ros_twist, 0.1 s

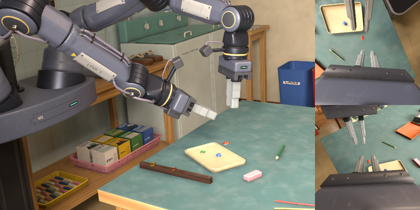R 625 91 875, 58 63 -52, 73 -68 0, 22. L 660 164 886, -7 -7 -100, -73 69 0, 18. Camera 1136 -944 1254, -52 80 -29, 85 52 -8

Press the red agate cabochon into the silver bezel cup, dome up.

finished: true
